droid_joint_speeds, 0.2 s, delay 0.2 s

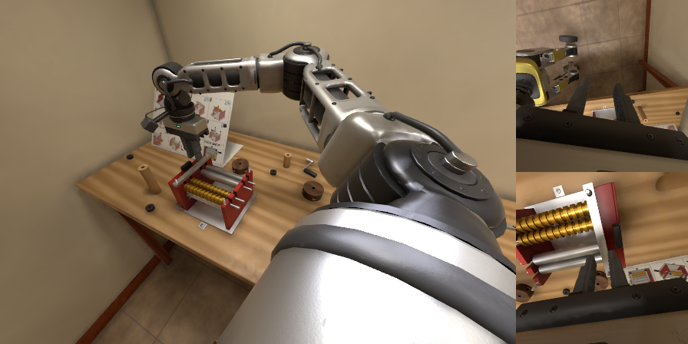R joints 102 49 -104 85 -82 86 113, 504 -285 1010, 0 0 -100, 98 21 0, 20. L joints 138 46 -98 97 -53 112 136, 360 216 1267, 0 0 -100, 98 -17 0, 37. Torso joints 443. Base. Head -52 42. Camera 91 -66 1323, 45 -59 -67, -79 -61 0

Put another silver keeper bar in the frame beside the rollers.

[0.00, 0.59, 0.00, 0.11, -0.13, 0.05, -0.46, 0.75, 0.00, 0.01, 0.00, 0.00, 0.00, 0.00, -0.01, 0.67, 0.000, 0.000, 0.000, 0.00, 0.00, 0.00]
